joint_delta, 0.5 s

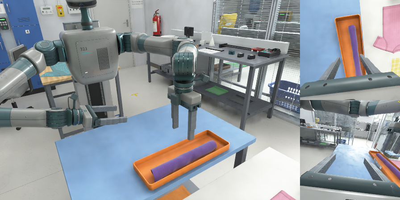R joints 61 53 -81 117 -42 28 -75, 502 -24 120, -1 97 -23, 100 1 0, 115. L joints 91 17 -86 59 -92 93 -46, 769 133 124, 1 0 -100, 100 4 1, 80. Torso joints 639. Base. Camera 1284 -268 562, -80 42 -43, 48 88 -5

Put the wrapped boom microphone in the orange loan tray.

R500500500499500500500500 L519557513633523532578500 B500500500
